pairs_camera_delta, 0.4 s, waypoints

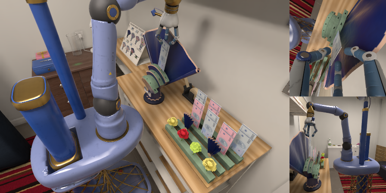R 111 -287 823, -4 61 79, 91 -30 27, 36, tips 0 -27 146, 22 13 146, -21 13 146. Base. Camera 754, -2 -76 -65

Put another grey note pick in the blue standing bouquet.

position x=+3 y=-1 z=-39 rotation rx=-0.8 ry=+0.1 rz=-0.2 grip=+4 thumb thumb_x=+0 thumb_y=-1 thumb_z=+0 index index_x=+2 index_y=+1 index_z=+0 middle middle_x=-2 middle_y=+1 middle_z=+0
